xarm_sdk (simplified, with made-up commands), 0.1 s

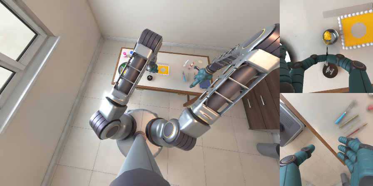R 600 -542 928, 0 0 -100, 76 -64 0, 96, tips 0 -63 232, 37 60 234, 0 61 235, -37 60 235. L 773 -35 805, 27 -2 -96, -19 -98 -3, 0, tips 0 15 208, 37 -154 214, 0 -9 210, -37 -155 214. Camera 34 3 1871, 35 5 -93, 14 -99 0
right.set_servo_cartesian([600.0, -541.9, 927.6, 179.9, 0.1, 49.9])
right.set_gripper_position(403)
right.move_thumb(0.0, -62.9, 231.8)
right.move_index(36.8, 60.3, 234.2)
right.move_middle(0.0, 61.1, 234.7)
right.move_ring(-36.8, 60.2, 234.6)
left.set_servo_cartesian([772.5, -35.4, 804.6, -178.3, -15.8, -11.2])
left.set_gripper_position(0)
left.move_thumb(0.0, 15.0, 207.5)
left.move_index(36.8, -154.3, 214.2)
left.move_middle(0.0, -9.3, 209.9)
left.move_ring(-36.8, -154.9, 214.1)

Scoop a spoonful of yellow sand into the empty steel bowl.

right.set_servo_cartesian([599.9, -541.8, 927.5, 179.9, 0.2, 49.9])
right.set_gripper_position(404)
right.move_thumb(0.0, -63.3, 231.8)
right.move_index(36.9, 59.9, 234.4)
right.move_middle(0.0, 61.1, 234.9)
right.move_ring(-36.9, 60.5, 234.0)
left.set_servo_cartesian([775.4, -41.3, 802.7, -178.5, -16.3, -11.3])
left.move_thumb(0.0, 13.3, 206.5)
left.move_middle(0.0, -5.7, 207.9)
left.move_ring(-36.9, -154.6, 214.4)
